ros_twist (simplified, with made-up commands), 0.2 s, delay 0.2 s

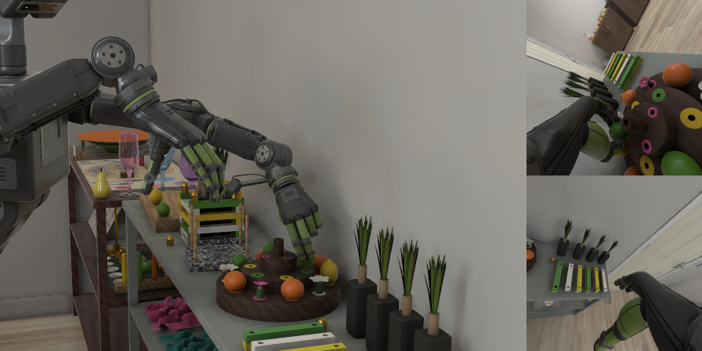R 432 -453 318, 0 0 -100, 98 -22 0, 96, tips 15 -12 123, 21 106 124, 4 106 125, -13 107 122, -28 104 102. L 636 -76 109, 36 -4 -93, -11 99 -8, 27, tips 15 -26 124, 24 -67 125, 6 -68 125, -10 -43 56, -22 -42 51. Base. Camera 584 -1655 580, -2 98 -19, 100 2 1

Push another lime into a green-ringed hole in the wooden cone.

right_twist: {linear: {x: 0.000, y: 0.000, z: 0.000}, angular: {x: 0.00, y: 0.00, z: 0.00}}
right_gripper: {position: 0.096}
right_thumb: {thumb_x: 0.000, thumb_y: 0.000, thumb_z: 0.000}
right_index: {index_x: 0.000, index_y: 0.000, index_z: 0.000}
right_middle: {middle_x: 0.000, middle_y: 0.000, middle_z: 0.000}
right_ring: {ring_x: 0.000, ring_y: 0.000, ring_z: 0.000}
right_little: {little_x: 0.000, little_y: 0.000, little_z: 0.000}
left_twist: {linear: {x: 0.001, y: 0.000, z: -0.022}, angular: {x: 0.00, y: 0.00, z: 0.00}}
left_gripper: {position: 0.012}
left_thumb: {thumb_x: 0.000, thumb_y: 0.000, thumb_z: 0.000}
left_index: {index_x: 0.000, index_y: 0.000, index_z: 0.000}
left_middle: {middle_x: 0.000, middle_y: 0.000, middle_z: 0.000}
left_ring: {ring_x: 0.000, ring_y: 0.000, ring_z: 0.000}
left_little: {little_x: 0.000, little_y: 0.000, little_z: 0.000}
cmd_vel: {linear: {x: 0.000, y: 0.000}, angular: {z: 0.00}}
